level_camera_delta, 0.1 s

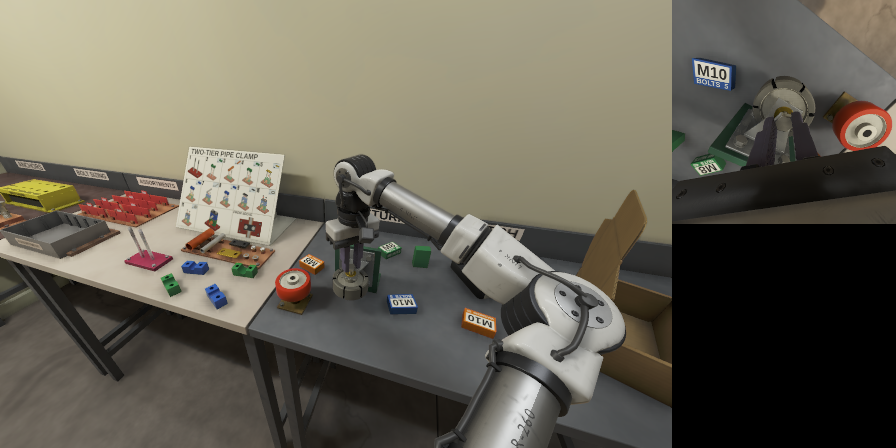R 36 376 468, 0 100 0, -89 0 -45, 20. Base. Camera 515, 0 49 87, 100 0 0

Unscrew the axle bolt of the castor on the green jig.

R500497501500501500513
